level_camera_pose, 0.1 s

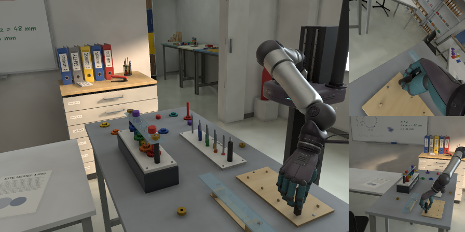R 320 477 617, 0 100 0, -71 0 -70, 12, tips 16 34 124, 21 61 125, 3 61 125, -12 56 122, -27 58 110. Base. Camera 532, -1 34 94, 100 4 0
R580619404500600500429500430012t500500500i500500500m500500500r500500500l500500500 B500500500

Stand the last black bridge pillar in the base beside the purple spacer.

R580614404500600500429500430000t500505498i500497499m500497499
